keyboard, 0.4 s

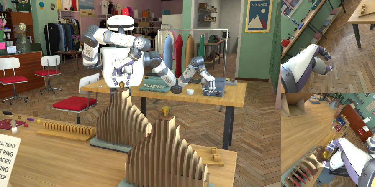R -99 275 1259, 0 100 0, -99 0 15, 44, tips 15 19 125, 22 79 125, 5 77 126, -10 41 66, -22 39 60. L 451 431 1658, 0 100 0, -65 0 76, 23, tips 15 -28 124, 23 -66 126, 6 -66 125, -10 -40 66, -22 -39 60. Base. Camera 637, 0 26 97, 100 1 0

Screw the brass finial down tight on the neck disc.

R> a3 f2 s2 i1 q4 x3 index 1 -3 0 middle 0 -1 1
